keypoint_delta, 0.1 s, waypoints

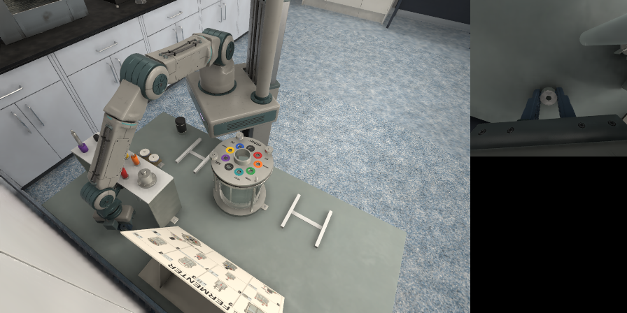R -368 826 351, 0 100 0, 100 0 -4, 27. Base. Camera 840, 2 77 64, 100 -3 0

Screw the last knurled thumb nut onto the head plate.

R500486500527500499473500501 B500500500
